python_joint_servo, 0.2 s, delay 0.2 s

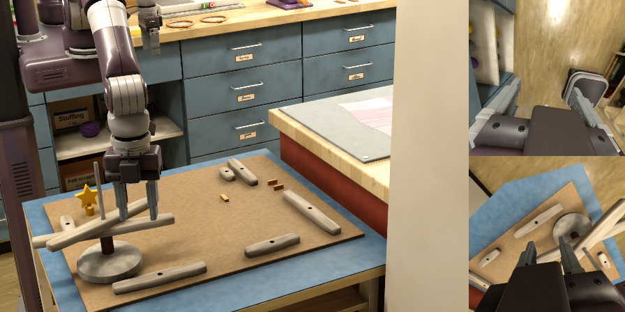R joints 96 56 22 53 -1 49 20, 4 -709 152, -1 -1 -100, -91 42 1, 44. L joints 43 50 20 76 0 33 -43, 398 502 130, 0 0 -100, 0 -100 0, 94. Torso joints 754. Base. Camera -249 -1812 737, 35 85 -40, 92 -40 -5
right.servo_j([1.674, 0.974, 0.381, 0.928, -0.015, 0.850, 0.342])
right.gripper.move(0.044)
left.servo_j([0.749, 0.877, 0.349, 1.332, -0.001, 0.584, -0.749])
left.gripper.move(0.094)
torso.move(0.754)
base.move(0.000, 0.000, 0.000)

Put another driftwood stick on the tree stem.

right.servo_j([1.595, 0.911, 0.424, 1.000, -0.016, 0.800, -0.044])
